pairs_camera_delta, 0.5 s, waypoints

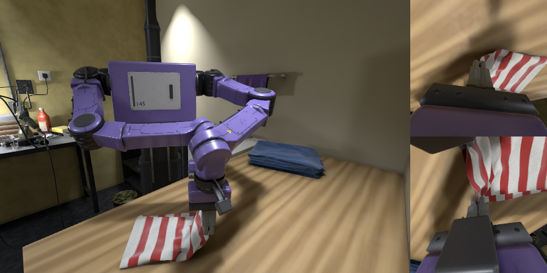R -1 196 579, 2 100 8, -100 2 -6, 6. L 8 227 465, -1 95 32, -99 2 -11, 3. Base. Camera 1230, 1 -97 -26

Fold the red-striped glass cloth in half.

R: position x=-52 y=-33 z=-13 rotation rx=+0.7 ry=-0.7 rz=-3.4 grip=-1 | L: position x=-49 y=-33 z=-12 rotation rx=+0.4 ry=+0.4 rz=-3.5 grip=+1 | base forward=+0 left=+0 turn_left=+0.0
